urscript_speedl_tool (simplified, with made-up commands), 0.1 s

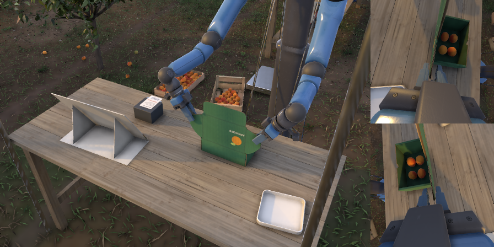R 3 934 1257, 50 81 -31, -53 0 -85, 20. L 273 934 1090, -50 81 30, 52 0 85, 20. Base. Camera 1120, -2 61 79, 100 3 0

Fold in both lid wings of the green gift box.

right: speedl(in_tool([0.004, 0.001, 0.000, 0.00, 0.00, 0.00]), a=5)
right: rq_move(214)
left: speedl(in_tool([0.000, 0.000, 0.000, 0.00, 0.00, 0.00]), a=5)
left: rq_move(213)
set_base([0.000, 0.000, 0.00])
